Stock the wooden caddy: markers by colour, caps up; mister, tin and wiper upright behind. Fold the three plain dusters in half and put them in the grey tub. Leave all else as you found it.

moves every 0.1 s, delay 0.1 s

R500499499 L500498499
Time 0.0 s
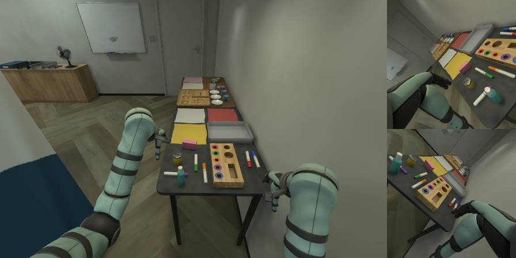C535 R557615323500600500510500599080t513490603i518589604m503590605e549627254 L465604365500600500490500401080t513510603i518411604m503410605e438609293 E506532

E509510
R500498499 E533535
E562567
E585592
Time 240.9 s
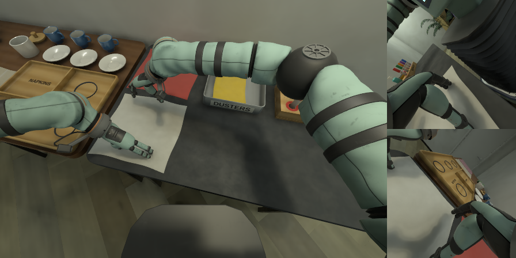C562 R457606337499600505403498526080t512489603i518589604m503590605e547549303 L451614292503600503403502526080t513511603i518411604m504410605e371548261 E500549

R499499498 Lt500501501
hold
L501499499
hold
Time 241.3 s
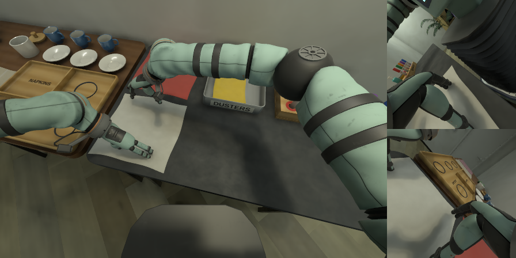C562 R456607337499600504403498526080t512489603i518589604m503590605e546550303 L451614292503600503403502526080t513511603i518411604m504410605e370548261 E500549

Lt500499500
R502498500
R502499501
hold
hold
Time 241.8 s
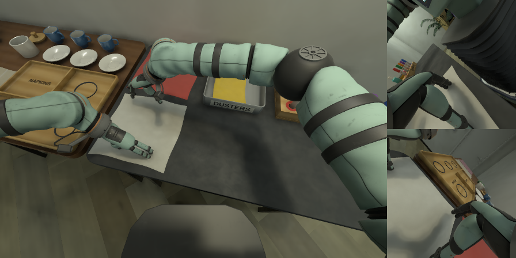C562 R456607337499600504403498526080t512489603i518589604m503590605e546550303 L451614292503600503403502526080t513511603i518411604m504410605e371548261 E500549

Lt500500499m499500500
Lt500502499
Lt500503499
Lt500504498
Lt500504498
Lt500501499
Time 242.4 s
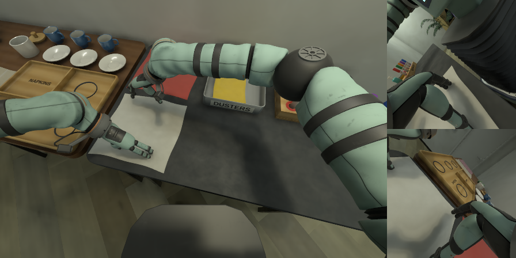C562 R456607337499600504403498526080t512489603i518589604m503590605e546550303 L451614292503600503403502526080t513513602i518411604m503410605e371548261 E500549

Lt500497502m500501500
Lt500496503
Lt500496502
Lt500497501
Lt500497501
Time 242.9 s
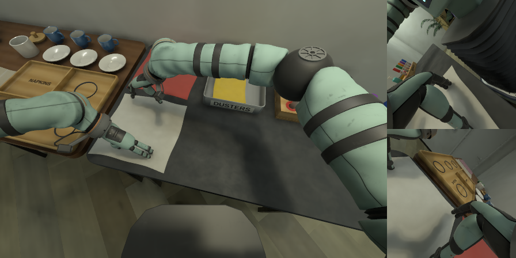C562 R456607337499600504403497526080t512489603i518589604m503590605e546550303 L451614292503600503403502526080t513513602i518411604m503411605e371548261 E500549

hold
Lt500497501
Lm500500501
Lt500497501
Lt500497501
Lt500497501
hold
hold
Lm500500499
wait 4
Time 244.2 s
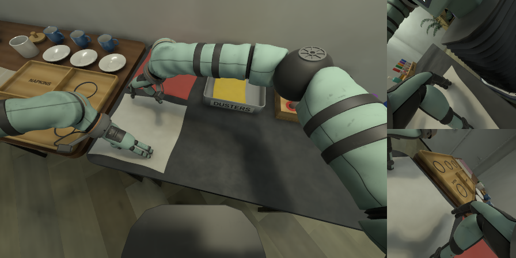C562 R456607337499600504403497526080t512489603i518589604m503590605e546550303 L451614292503600503403502526080t513511603i518411604m503411605e371548261 E500549

Lt500492502i500502500m500503500
Lt500487502i500508501m500509501
L501500499t500484502i500512501m500513501
Lt500486501i500513501m500513501
Lt500495501i500502500m500501500
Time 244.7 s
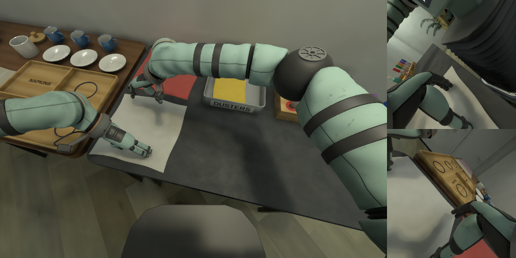C562 R456607338499600504403497526080t512489603i518589604m503590605e546550303 L451614292503600503403502526073t512505604i518420605m503418605e371548262 E500549

Lt501491501i500502501m500501500
Lt501489501i500503501m500502500
Li500504500
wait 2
Li500503500m500502500
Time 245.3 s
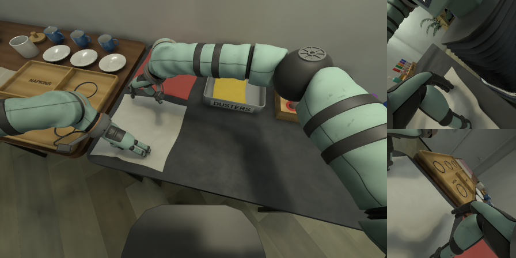C562 R456607338499600504403497526080t512489603i518589604m503590605e546550303 L451614292503600503403502526066t512501604i518425606m503421606e371547262 E500549

Lt501489501i500503500
hold
hold
Lm500502500
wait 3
Li500503500
hold
hold
Lt501489500
hold
hold
Lt501489500i500503500m500503499
Lt501489500i500504500
Lt501488501m500503500
Lt501488500i500505500m500503500
hold
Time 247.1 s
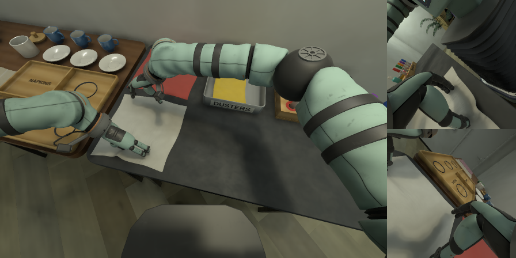C562 R456607338499600504403498526080t512489603i518589604m503590605e546550303 L451614292503600503403502526058t512498604i518428605m503426605e371547262 E500549

Lt501488500
Lm500501500
Lt501491500
Lt501493500i500501500
Lt501494500
hold
Lt501495500m500499500
Li500499500
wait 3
Lt501496500
hold
hold
Lt501493501i500502500m500501500
Lt501489500i500504500m500502500
Lt501486500i500506500m500503500
Lt501486500m500503500
Lt501486500i500506500
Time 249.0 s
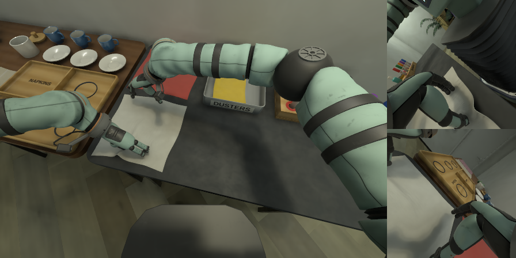C562 R456607338499600504403497526080t512489603i518589604m503590605e546550303 L451614292503600503403502526052t512495604i518431605m503429605e371547262 E500549

Lt501486499m500503500
Li500505499
Lt501486499i500505499
Lt501487499i500506499m500503500
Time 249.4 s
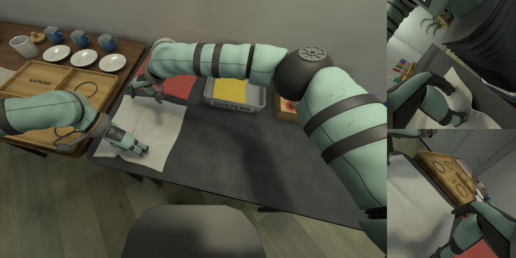C562 R456607338499600504403497526080t512489603i518589604m503590605e546550303 L451614292503600503403502526044t512490604i518435605m503432605e371547262 E500549

hold
Lt501487499i500503500m500503500
Li500503500
Lt501487499m500502500
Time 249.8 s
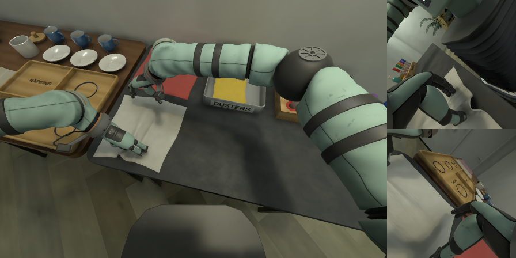C562 R456607338499600504403498526080t512489603i518589604m503590605e546550303 L451614292502600503403501526038t512488604i518439605m503435605e371547262 E500549

Lt502487499i500503500m500502500
Lm500502500
Lt502488499i500503500m500502500
Lt501488498i500503499m500503499
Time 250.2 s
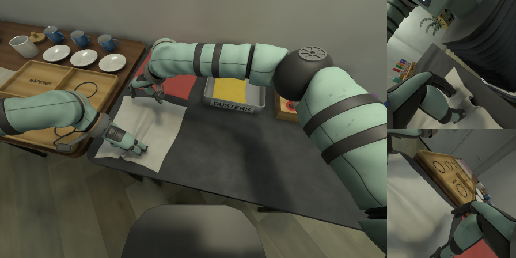C562 R456607338499600504403498526080t512489603i518589604m503590605e546550303 L451614292503600503403502526032t512484604i518441605m503437605e371547262 E500549

Li500504499
Lt501489498
Lt501491499i500502500m500501500
Lt501493499
Lt501495500i500500501
Lt501496500i500499501m500500501
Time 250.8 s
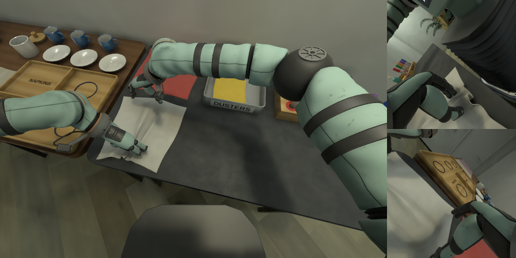C562 R456607338499600504403498526080t512489603i518589604m503590605e546550303 L451614292503600503403502526025t512480604i518445604m504440604e371547262 E500549

hold
Lm500501501
Lt501496500
Lt501497500
hold
hold
hold
Li500499500
Lt501498500
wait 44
Lt501495499i500502500m500501500
Lt501489498i500505499m500503499
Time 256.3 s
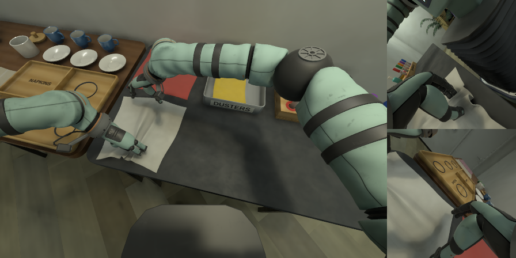C562 R456607338499600504403497526080t512489603i518589604m503590605e546550303 L451614292503600503403502526026t512481605i518443605m504441605e371547262 E500549

Lt502484496i500508498m500504499
Lt502482495i500509497m500504498
Lt502483495m500504499
Li500504499
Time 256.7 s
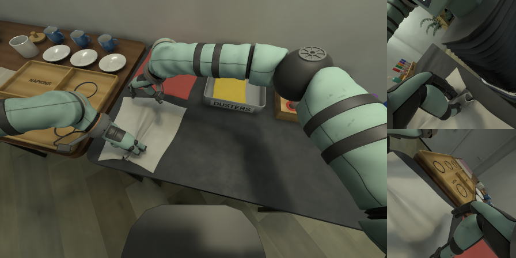C562 R456607337499600504403498526080t512489603i518589604m503590605e546550303 L451614292503600503403502526009t513470602i518451603m504445604e371547261 E500549

Lt501492498m500502500
Lt501492498i500504499m500502500
hold
Lt501491497i500505499m500503499
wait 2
Lt501490497i499505498
hold
Lm500503500
Li500506499
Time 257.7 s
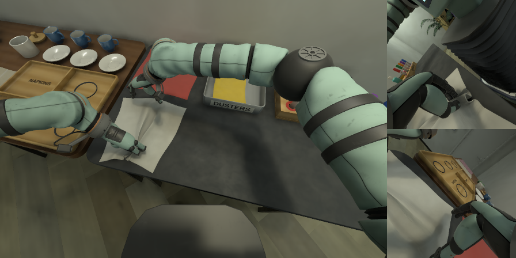C562 R456607338499600504403498526080t512489603i518589604m503590605e546550303 L451614292503600503403502526005t512468602i517452603m503448604e371548261 E500549

Li500506498
Lt502489496i500507498m500504498
Lm500504499
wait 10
R499502498
R498505497500500501500
R497508497500499501500
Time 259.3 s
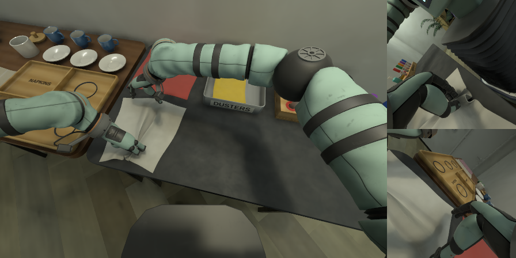C562 R455608337499600504403497526080t512489603i518589604m503590605e545551303 L451614292503600503403502526004t512468603i518453604m503449605e370548261 E500549

R497510497500499501500 Li499507498
R498509497
R500507498 Lm500504498
R501505499 Lt502488496
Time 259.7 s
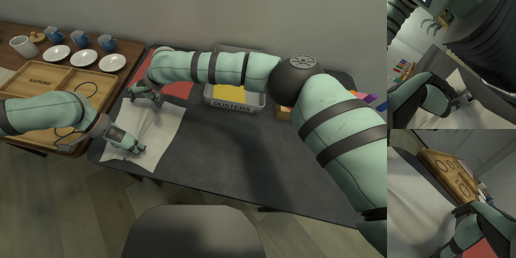C562 R454612337497600504403496525080t512489603i518589604m503590605e544554302 L451614292503600503403502526004t512468603i517453604m503449605e371548262 E500549

R501503500
R501501499
Li500507497
R501499499
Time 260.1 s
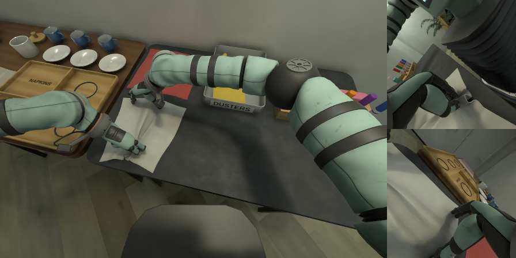C562 R454614337497600504403496525080t512489603i518589604m503590605e544556302 L451614292503600503403502526004t512468603i517453604m503450604e371548262 E500549

Rt501500500
Rt501502501i500498501m500499500
Rt501512502i499491501m500494500
Rt500517502i499486501m500488500
Ri500488500m500488500
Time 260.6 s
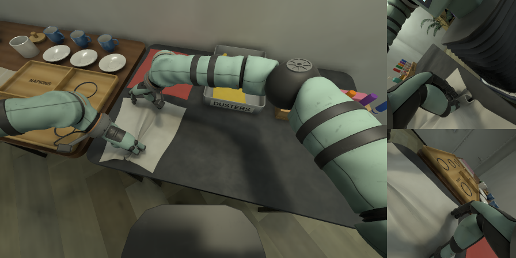C562 R454614337498600504403497525080t512492604i518583606m503586605e544556302 L451614292503600503403502526004t512468603i517453604m503449604e371548262 E500549

Rt500511501i500490500m500488500
Rt500498500i500496500m500489500
Ri500495500m500495500
Ri500496500m500495500
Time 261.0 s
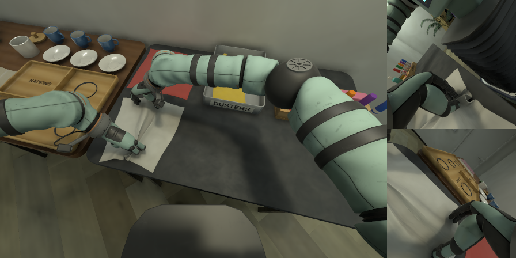C562 R454614337498600504403497525060t512498605i518572606m503571605e544555302 L451614292503600503403502526004t512468603i517453604m503450604e370548262 E500549

Rt501505501i500499500m500501500
Rt501502500i500499500m500498500
Rt501507500i500499500
Rt501510500
Rt501512500
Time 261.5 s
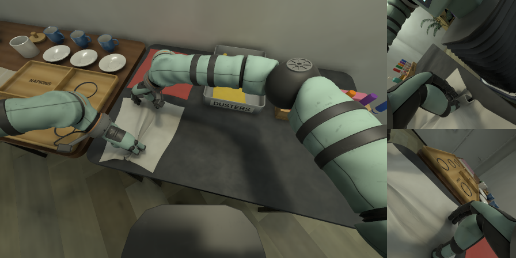C562 R454614337498600504403497525058t512498605i518569605m503569606e544555302 L451614292503600503403502526004t512467603i517453604m503449604e370548262 E500549

R500500499t501504501i500498500m500498500
Rt501507500i500494499m500496499
Rt501505501i500498500m500498500
Rt501510500i500497499m500498499
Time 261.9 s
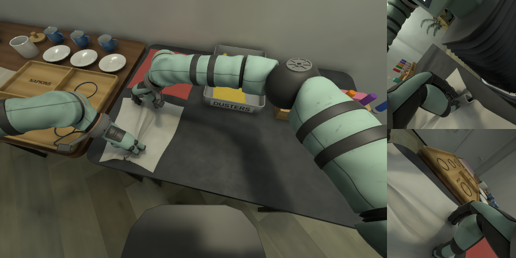C562 R454614337498600504403497525052t512501604i518565605m504566605e543555302 L451614292503600503403502526004t512467603i517453604m503449604e370548262 E500549

Rt501503500i500499500m500500501
Rt501507501i500497500m500498500
Rt501511501i500494500m500497500
Rt500506500i500505500m500503500
Rt500502500i500501500m500499500
Rt501506500i500498500m500498500
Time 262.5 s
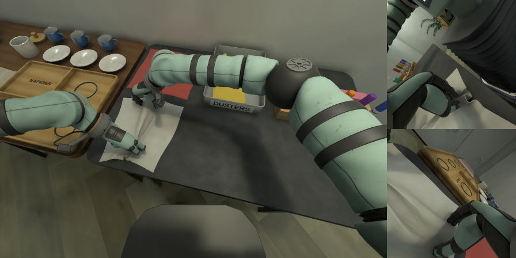C562 R454614337498600504403497525047t512503605i517561605m504564605e543555302 L451614292503600503403502526004t512467603i517453604m503449604e370548262 E500549

Rt501510500i500492499m500495499
Rt501512500i500493499
Rt501513500i500495499m500497499
Rt501510500m500497500
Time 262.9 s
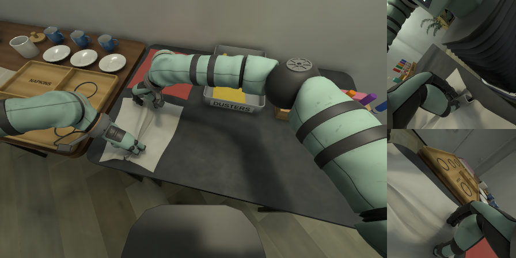C562 R454614337498600504403497525045t512503604i517558605m504562605e543555302 L451614292503600503403502526004t512467603i517453604m503449604e370548262 E500549

Rt501507500i500499500
Rt501505500i500500501
Ri500501501
Rt500504500
hold
Rt500503500
hold
